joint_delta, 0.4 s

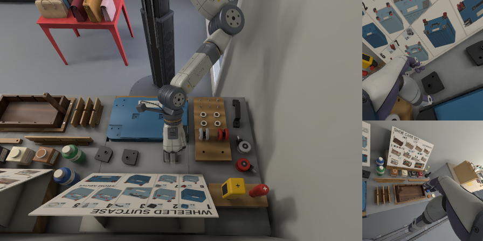R joints 114 10 -87 110 -102 95 -81, 446 68 466, 0 0 -100, 100 0 0, 96, tips 15 -12 123, 21 106 124, 4 106 125, -13 107 122, -28 104 102. L joints -11 56 -1 89 26 -53 55, 450 583 56, -1 0 -100, -75 -67 1, 70, tips 15 -4 124, 24 -89 125, 6 -89 126, -10 -40 66, -22 -39 60. Torso joints 820. Base. Camera 618 762 723, -38 -30 -87, -63 78 1

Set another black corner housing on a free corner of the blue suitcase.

L517471483463468533498501t500500500i500500500m500500500r500500500l500500500 B500500500
